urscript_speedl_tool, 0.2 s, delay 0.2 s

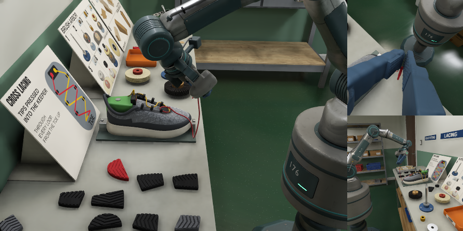R 94 450 824, 54 74 41, 51 10 -85, 4. Base. Camera 1502, 1 54 84, 100 -2 0

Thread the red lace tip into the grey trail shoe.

speedl(in_tool([-0.115, -0.001, -0.126, -1.28, -0.61, 0.45]), a=5)
rq_move(244)
set_base([0.000, 0.000, 0.00])
